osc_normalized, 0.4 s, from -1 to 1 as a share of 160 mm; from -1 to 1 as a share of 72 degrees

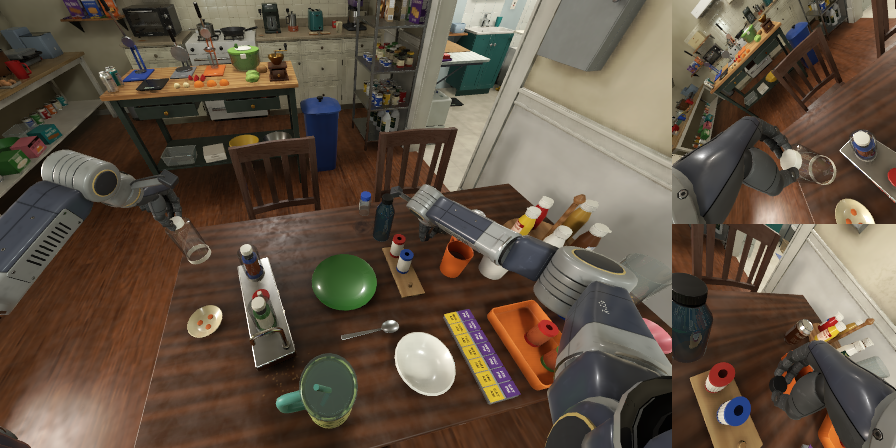R 644 -325 172, -1 0 -100, 63 -78 0, 17, tips 15 29 124, 25 63 126, 5 61 125, -10 43 56, -22 42 51. L 591 360 335, 0 0 -100, -99 -11 0, 23, tips 18 -27 124, 23 -67 126, 5 -63 125, -10 -43 56, -22 -42 51. Base. Camera 116 -5 778, 70 -5 -71, -7 -100 0

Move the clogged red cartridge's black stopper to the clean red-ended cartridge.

[0.325, 0.318, -0.143, 0.000, 0.001, 0.128, 0.96, -0.002, -0.011, 0.005, -0.001, -0.006, -0.003, 0.000, 0.000, 0.000, 0.000, 0.000, 0.000, 0.000, 0.000, 0.000, 0.001, 0.006, -0.003, 0.000, 0.000, 0.000, 0.83, -0.007, 0.000, 0.000, 0.000, 0.000, 0.000, 0.002, 0.011, -0.007, 0.000, 0.000, 0.000, 0.000, 0.000, 0.000, 0.000, 0.000, 0.000]
